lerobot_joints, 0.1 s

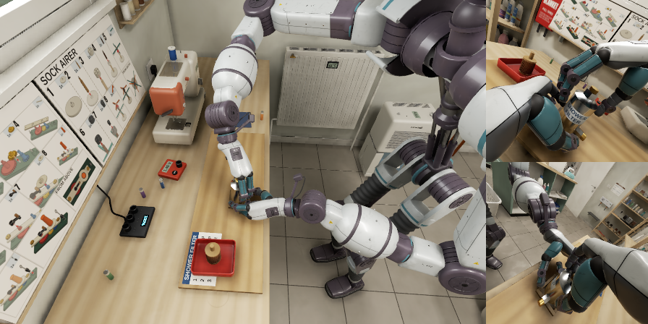R joints 102 50 -107 110 -74 42 129, 566 -92 109, 0 0 -100, -11 99 0, 72, tips 21 12 153, 30 105 154, 6 104 155. L joints 12 15 -33 117 -11 -35 93, 561 -81 49, 37 -81 -46, -91 -41 -1, 49, tips 21 -11 153, 22 -106 154, 9 -54 92. Torso joints 498. Camera 701 465 850, -17 -66 -74, -97 23 1
{"right_j1.pos": 102.3, "right_j2.pos": 50.1, "right_j3.pos": -106.8, "right_j4.pos": 109.8, "right_j5.pos": -73.5, "right_j6.pos": 42.1, "right_j7.pos": 129.2, "right_grip.pos": 61, "right_thumb_x.pos": 21.1, "right_thumb_y.pos": 11.7, "right_thumb_z.pos": 153.1, "right_index_x.pos": 30.0, "right_index_y.pos": 104.8, "right_index_z.pos": 154.3, "right_middle_x.pos": 5.7, "right_middle_y.pos": 104.2, "right_middle_z.pos": 154.5, "left_j1.pos": 12.2, "left_j2.pos": 15.3, "left_j3.pos": -33.0, "left_j4.pos": 117.0, "left_j5.pos": -11.3, "left_j6.pos": -34.7, "left_j7.pos": 92.9, "left_grip.pos": 41, "left_thumb_x.pos": 21.2, "left_thumb_y.pos": -11.0, "left_thumb_z.pos": 153.2, "left_index_x.pos": 21.5, "left_index_y.pos": -105.7, "left_index_z.pos": 154.4, "left_middle_x.pos": 8.8, "left_middle_y.pos": -54.4, "left_middle_z.pos": 92.1, "t1.pos": 498.0}

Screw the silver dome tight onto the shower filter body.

{"right_j1.pos": 105.1, "right_j2.pos": 51.0, "right_j3.pos": -106.2, "right_j4.pos": 111.8, "right_j5.pos": -72.4, "right_j6.pos": 43.9, "right_j7.pos": 130.8, "right_grip.pos": 72, "right_thumb_x.pos": 21.0, "right_thumb_y.pos": 4.8, "right_thumb_z.pos": 153.1, "right_index_x.pos": 30.0, "right_index_y.pos": 110.7, "right_index_z.pos": 154.2, "right_middle_x.pos": 5.7, "right_middle_y.pos": 111.0, "right_middle_z.pos": 154.5, "left_j1.pos": 11.4, "left_j2.pos": 18.9, "left_j3.pos": -32.3, "left_j4.pos": 121.5, "left_j5.pos": -9.3, "left_j6.pos": -36.7, "left_j7.pos": 93.6, "left_grip.pos": 44, "left_thumb_x.pos": 21.2, "left_thumb_y.pos": -7.1, "left_thumb_z.pos": 153.2, "left_index_x.pos": 21.5, "left_index_y.pos": -108.7, "left_index_z.pos": 154.4, "left_middle_x.pos": 8.9, "left_middle_y.pos": -54.5, "left_middle_z.pos": 92.1, "t1.pos": 497.7}
